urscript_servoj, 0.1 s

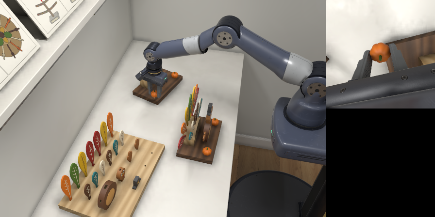R joints 9 76 37 0 67 99, 695 -101 90, 0 0 -100, 95 -30 -1, 36. Torso joints 577. Base. Camera 374 1053 1096, 17 -71 -68, -97 -23 0
servoj([0.1594, 1.3179, 0.6528, 0.0041, 1.1750, 1.7194])
rq_move(171)
set_torso([0.577])
set_base([0.000, 0.000, 0.0000])

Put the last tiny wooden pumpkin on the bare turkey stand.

servoj([0.2145, 1.3826, 0.5519, -0.0060, 1.2092, 1.6828])
rq_move(255)
set_base([0.000, 0.000, -0.0002])
